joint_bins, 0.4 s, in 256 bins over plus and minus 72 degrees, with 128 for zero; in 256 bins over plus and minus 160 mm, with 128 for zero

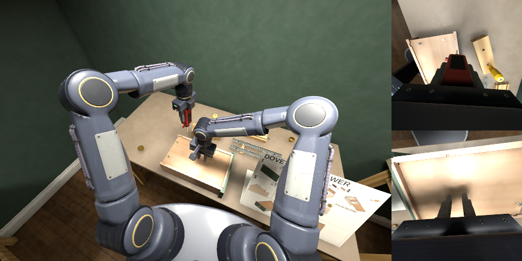R joints -11 55 34 101 -54 59 91, 395 41 940, 0 0 -100, 25 97 0, 22. L joints -3 36 16 79 -30 74 -90, 531 145 1076, 0 0 -100, 89 -46 0, 42. Torso joints 575. Base. Camera 49 14 1583, 62 11 -78, 17 -99 0

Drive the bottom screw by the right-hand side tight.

128 128 128 128 128 128 128 51 146 98 137 164 132 120 83 74 128 128 128 128
